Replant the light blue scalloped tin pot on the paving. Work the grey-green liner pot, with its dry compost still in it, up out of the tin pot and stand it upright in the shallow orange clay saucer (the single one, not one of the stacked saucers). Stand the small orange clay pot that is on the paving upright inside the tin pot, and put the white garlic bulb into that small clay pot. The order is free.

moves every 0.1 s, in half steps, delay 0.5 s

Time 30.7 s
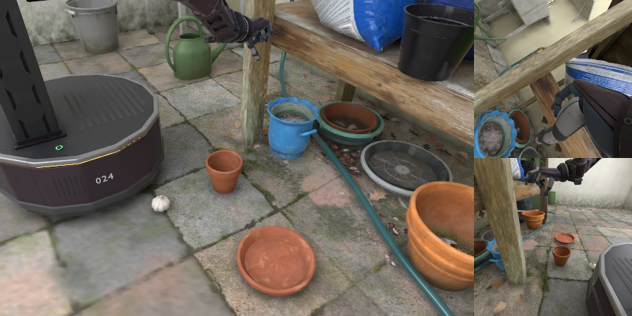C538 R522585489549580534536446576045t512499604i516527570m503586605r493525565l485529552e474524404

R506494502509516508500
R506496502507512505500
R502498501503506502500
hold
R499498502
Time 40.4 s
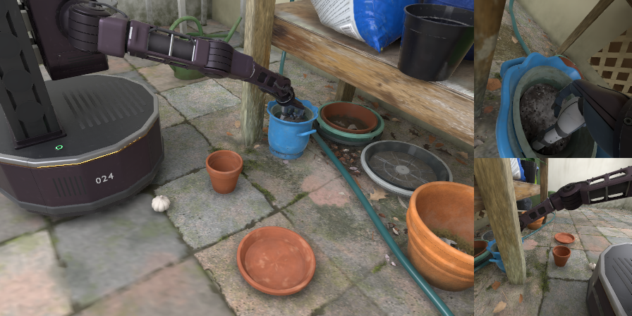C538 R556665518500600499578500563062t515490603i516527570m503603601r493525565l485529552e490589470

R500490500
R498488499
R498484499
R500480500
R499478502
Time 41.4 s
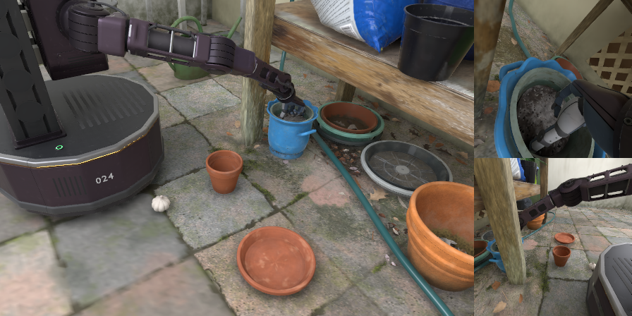C538 R555662517499600499578501563063t515489602i516527570m503603601r493525565l485529552e491585468

hold
hold
hold
Rt506494498m501513493
Rt516489494m502517490
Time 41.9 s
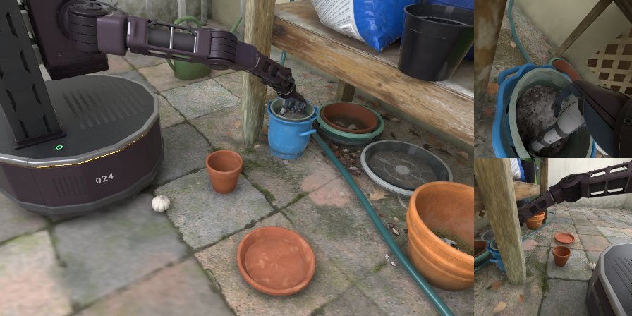C538 R555658517499600499578501563064t516488602i516527570m503603601r493525565l485529552e492581466

Rt515485491
Rt516480487m500517489
R500496500t514482487m497517489
Rt511484488m494517489
Rt506484488m491517489
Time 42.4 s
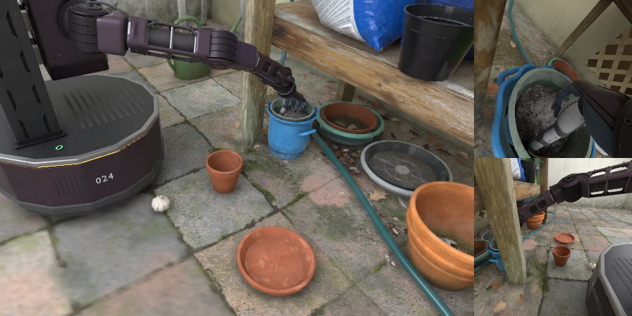C538 R555657518499600499578501563063t518490603i516527570m504604601r493525565l485529552e492581467

hold
hold
hold
hold
R501484498505500493500
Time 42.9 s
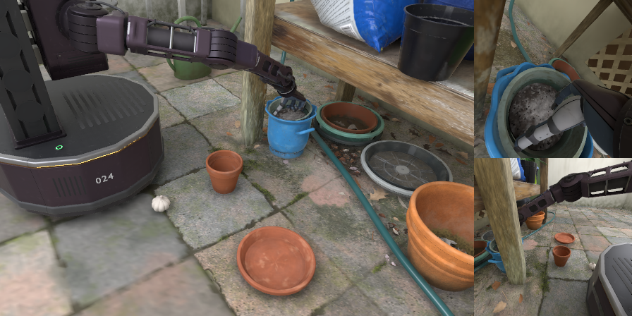C538 R555657517498600499578502563071t535482598i516527570m506603602r493525565l485529552e492581466

R501466498507500490500e509468472
R499446497507502486500e510450461
R493438495509502484500t521507495m505514492e508448450
R490434493512500482500t521510496m509515490e504454437
R485442490511500483500t513509500m509506496e500478430
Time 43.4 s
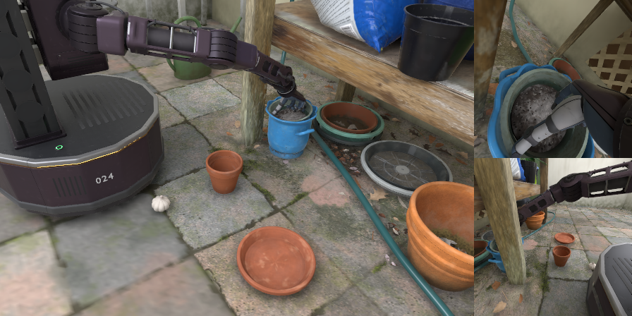C538 R555657517498600499578502563076t535476595i516527570m501603602r493525565l485529552e492580466

R483444489511500483500t496499503m501501501
R488460492508500488500t489494504m496497504
R495484497t489494502
Rt493496500
R500498500t497502502m499499501
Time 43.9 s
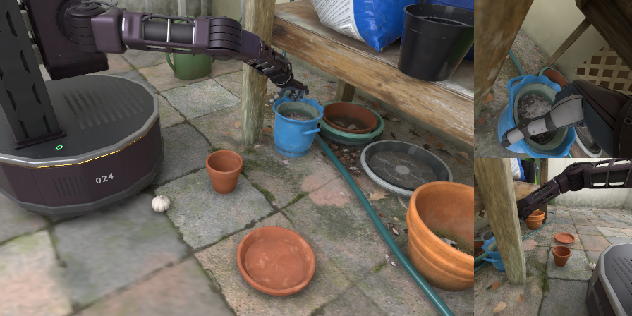C538 R553644516509599506577489562080t554481589i516527570m507620592r493525565l485529552e494571456

Rt485498503
Rt472498503
Rt475496501
Rt484496499
hold
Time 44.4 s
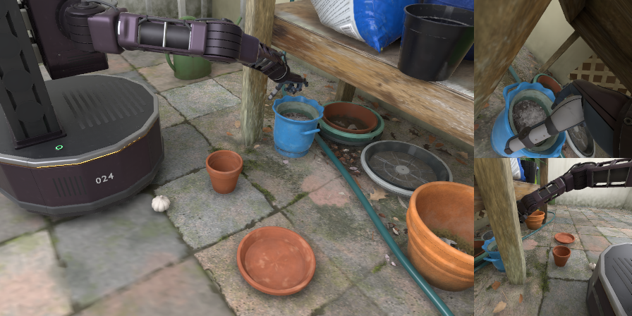C538 R552638515515598510577481562081t543476593i516527570m504618595r493525565l485529552e494569446

hold
hold
hold
hold
Rt499507503m500490506
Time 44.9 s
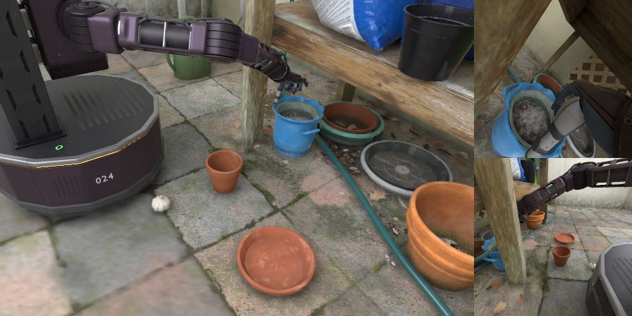C538 R552638515515598510576482562080t516479599i516527570m504618595r493525565l485529552e494569446

Rt498517506m500482510
Rt498524506m500482509
Rt499526504m500485506
Rt500522501m500490502
Rm500493501
Rm500494500
Rm500495499
Rm500495499
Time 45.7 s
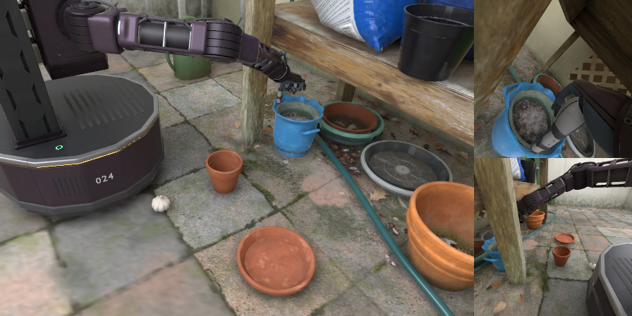C538 R552638515515598510576482562059t513493604i516527570m504602604r493525565l485529552e494569446

Rm500496499
hold
hold
hold
R507518505498500503500
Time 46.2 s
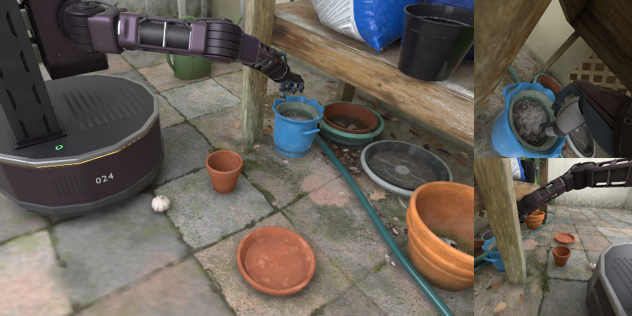C538 R552638515515598510576482562030t513515605i516527570m504587606r493525565l485529552e494569446

R518540510494500508500
R524560514491500513500e499536565
R527566514490500515500
R521568512489500517500
R515564510488500514500
R505558506492500509500
R503550502495500504500
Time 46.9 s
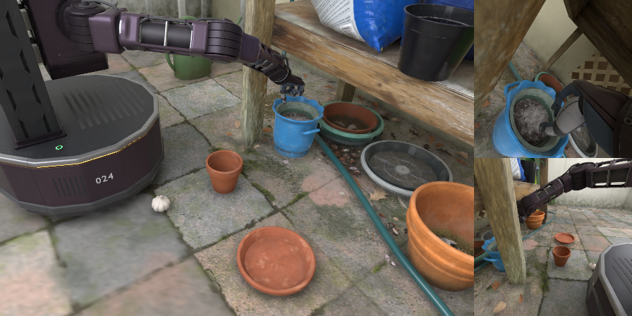C538 R554643516511599508577486562028t513515605i516527570m504585605r493525565l485529552e494572454

R503536499
R500528500
R501512498
Rt500499499m499500500
hold
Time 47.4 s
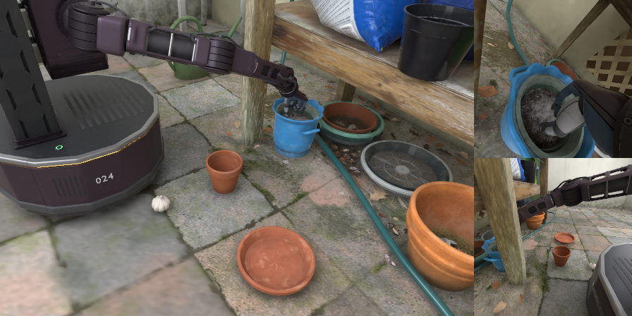C538 R557658519500600500578500563028t513515605i516527570m504585605r493525565l485529552e490587469

R498504499m498500501
R498502499499500502500t500498500
Rm499500502
R497502498t500500501
Rt500501500m501500501
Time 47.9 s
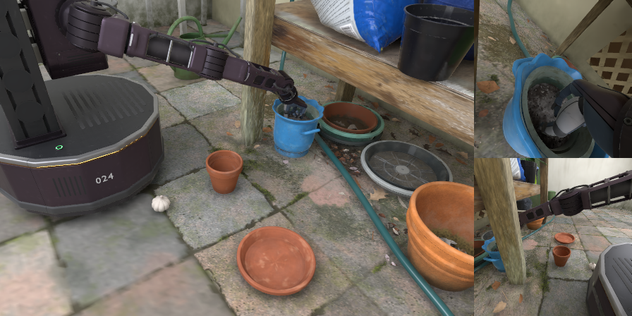C538 R558664519500600499578501563028t513515605i516527570m504585605r493525565l485529552e486594476

Rm502499500
Rt500501500m502498500
Rt500488500m500513498
Rt501480500m499518495
Rt501477499m498518495
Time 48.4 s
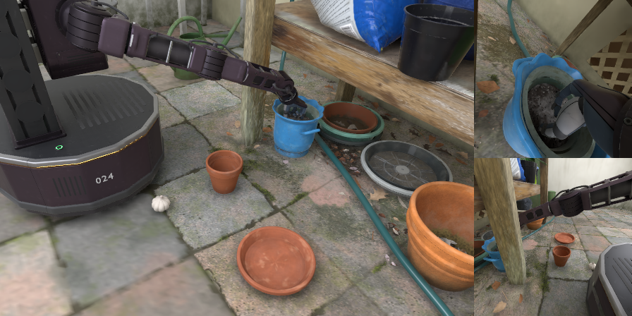C538 R558664519499600500578501563031t512513604i516527570m502586606r493525565l485529552e485595478

Rt502480497m498518492
Rt503476492m499512495
Rt504475487m500507497
Rt504476488m501508497
Rt504477488m501511494
Rt503478488m501516491
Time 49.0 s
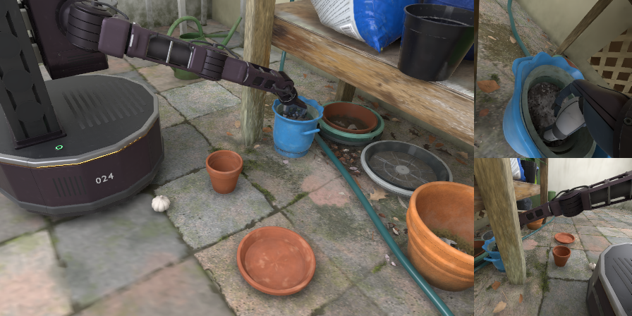C538 R558665519499600499578501563052t513500605i516527570m503602602r493525565l485529552e485595478

Rt502479488m500517490
Rt502480489m498517490
Rt501481490m497517490
hold
hold
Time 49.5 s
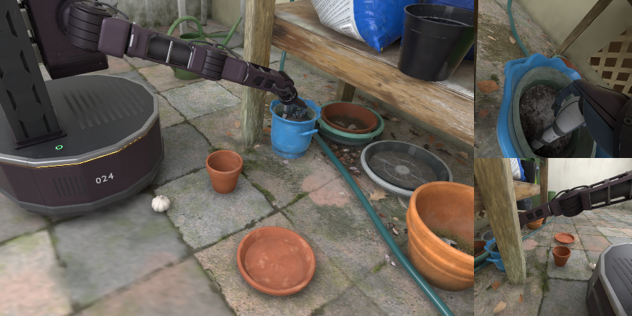C538 R558664519500600499578501563062t515490603i516527570m503603603r493525565l485529552e485595478

R497498498
R493500495
R490498493
R488500492
R488500492
R488500492
R490500493
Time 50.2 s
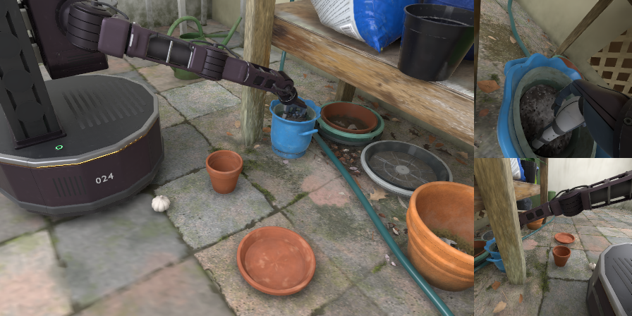C538 R558664519499600499578501563061t515491604i516527570m503603603r493525565l485529552e486594477

R492498494
hold
R498496499
R500494500
R500490500
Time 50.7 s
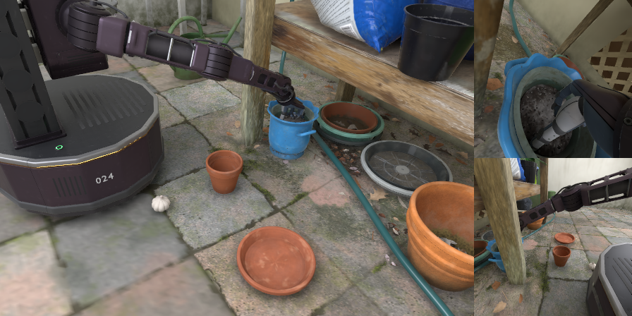C538 R555664517499600499578501563061t515491604i516527570m503604603r493525565l485529552e489590468

R500488500
R500486500
R500486500
R500484500
R500480500
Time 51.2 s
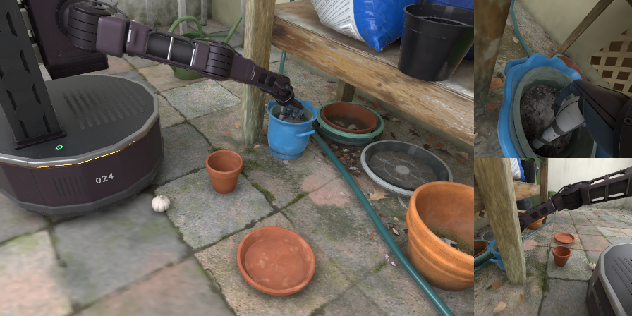C538 R555664517499600499578502563061t515491604i516527570m503603603r493525565l485529552e490590467

R500476500
R500472500
R497474501e509474494
R498482499
hold
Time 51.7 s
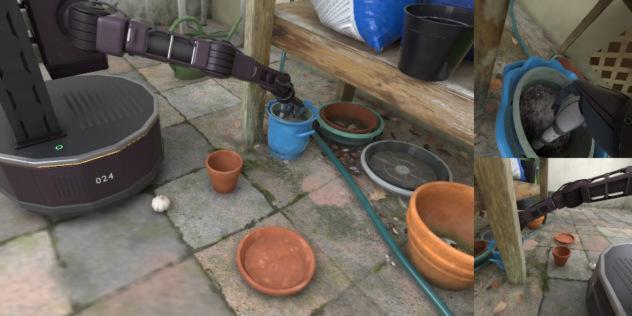C538 R555662517499600499578502563062t515490603i516527570m503603603r493525565l485529552e491588465

R500496500
hold
hold
Rt508493497m500517490
Rt513488494
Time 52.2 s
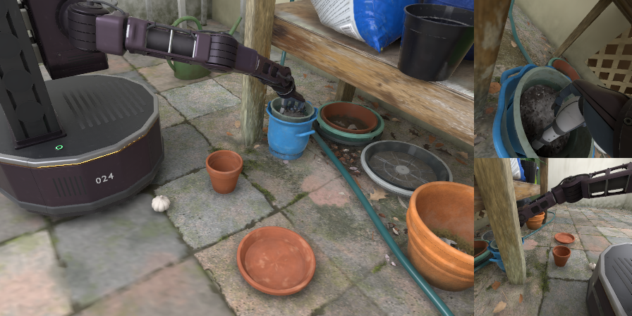C538 R555657516499600499578502563062t515490603i516527570m503603603r493525565l485529552e492582463

Rt516485491m500517489
Rt511482490m499516487
Rt498492496
Rt490496498m498511491
Rt488499499m498510492
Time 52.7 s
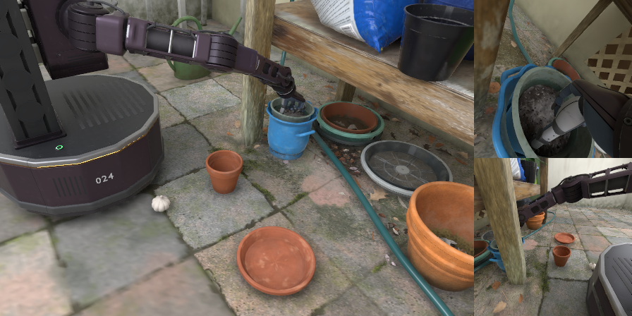C538 R555657517499600499578501563066t521490603i516527570m503611600r493525565l485529552e492582463

Rt493504501m498508494
Rt499510504m499505497
R498502499m500500501
Rt505498500m501495505
R498500499t506491497m502490508
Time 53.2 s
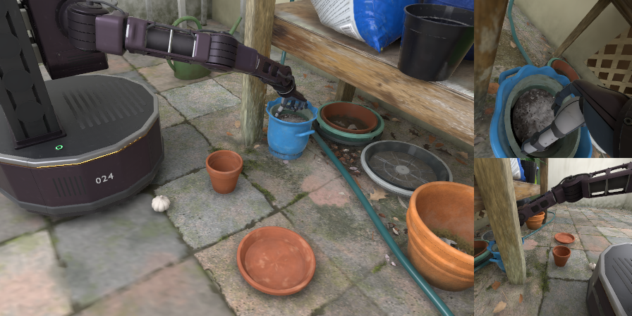C538 R555656516499600499578502562076t520483600i516527570m502617595r493525565l485529552e492582463

Rt506490496m503488508
Rt493512502m502492505
Rt485521503m501486508
Rt486520503m501482509
Rt494507501m501482509
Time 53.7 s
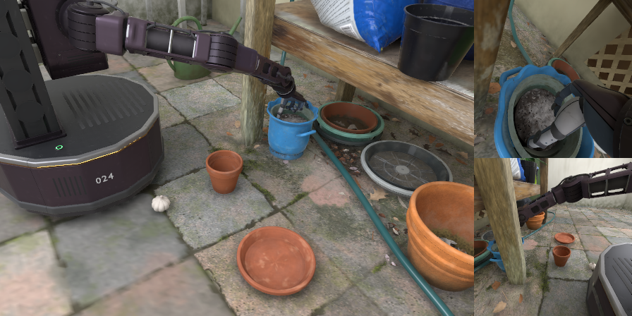C538 R555657517499600499578501563072t521489603i516527570m501621593r493525565l485529552e492582463

Rt499498500m501482508
Rm500486503
Rt500497500m500492501
Rm500495500
Rm500496499
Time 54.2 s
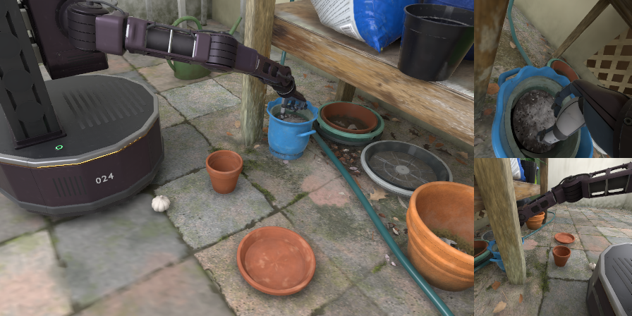C538 R555657517499600499578501563050t509504604i516527570m503606603r493525565l485529552e492582463

Rm500496499
Rm500497499
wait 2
R501516503
R501534503501500498500
R501540503
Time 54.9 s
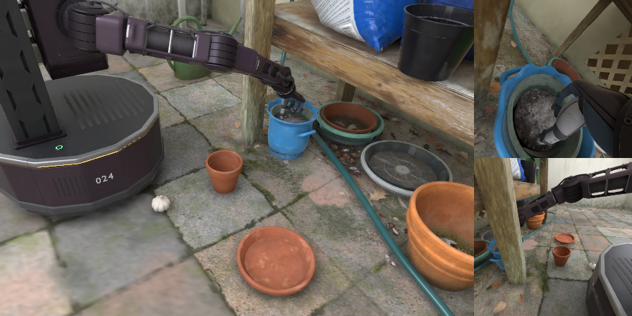C538 R555657516499600499578502563044t509499605i516527570m504586606r493525565l485529552e492582463

R502528501
R500514500
hold
hold
Rm499500500
R498502499
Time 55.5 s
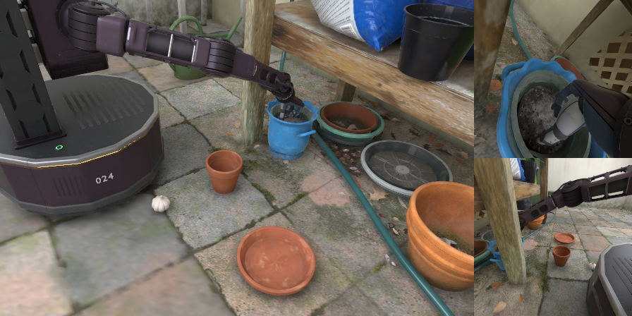C538 R555662517499600499578501563044t509499605i516527570m504586606r493525565l485529552e490588466

hold
hold
Rt498487497m500513498
Rt498484496m500518496
Rm501518495
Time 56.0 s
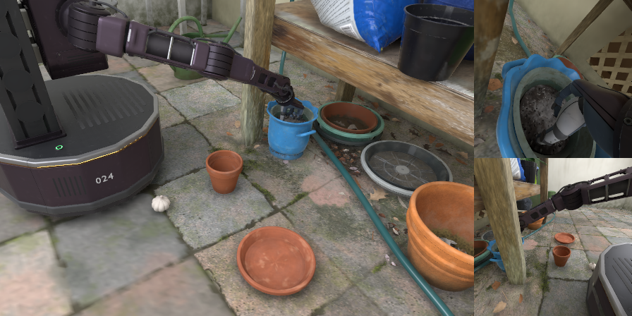C538 R555664517500600500578500563044t509499605i516527570m503585605r493525565l485529552e490590467

Rt499491496m501518492
Rt499487494m500514494
Rt499486493m500516491
Rm500517490
Rt499483491m499517490
Rt498481489
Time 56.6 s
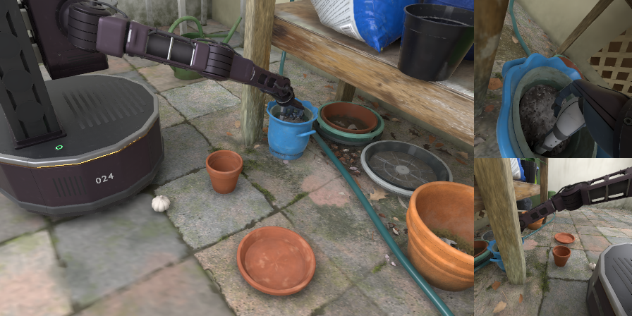C538 R555665517500600500578500563062t508489603i516527570m503601602r493525565l485529552e490590467

Rt498480488m498517490
Rt497481488
hold
hold
hold
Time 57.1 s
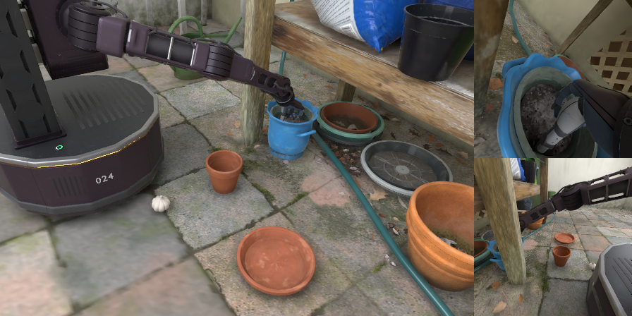C538 R555665517499600499578501563062t506491603i516527570m504603601r493525565l485529552e490590467

hold
R499496497
hold
R499496497
hold
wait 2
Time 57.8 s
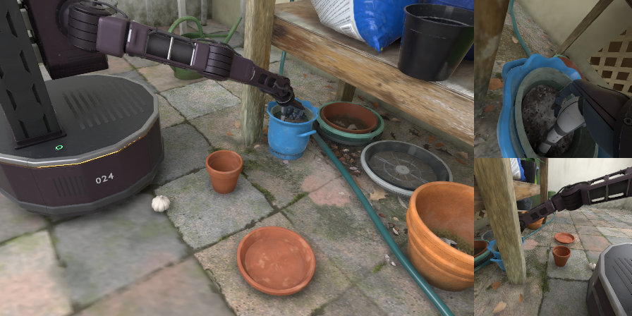C538 R555665517500600500578501563061t503491602i516527570m503602602r493525565l485529552e490590467

R500494500
R500492500
hold
R500490500
R500490500
R500490500
R497490501
